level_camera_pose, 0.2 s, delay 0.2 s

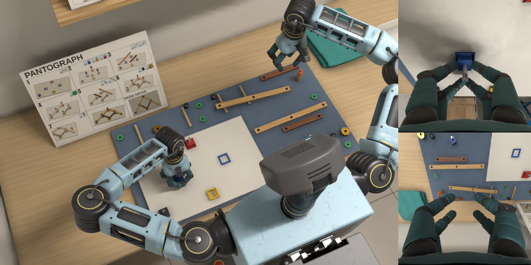R 251 1119 787, 0 100 0, -92 0 -39, 32, tips 19 -24 131, 19 24 131, -19 24 131, -19 -24 131. L -79 1377 498, 8 98 -19, 92 0 38, 19, tips 19 18 130, 19 -17 131, -19 -5 131, -19 6 131. Base. Camera 2242, -1 90 44, 100 1 0
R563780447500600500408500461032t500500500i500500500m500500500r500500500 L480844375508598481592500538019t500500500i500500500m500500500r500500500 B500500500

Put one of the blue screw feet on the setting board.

L480844375508598481592500538023t500503500i500497500m500497500r500503500
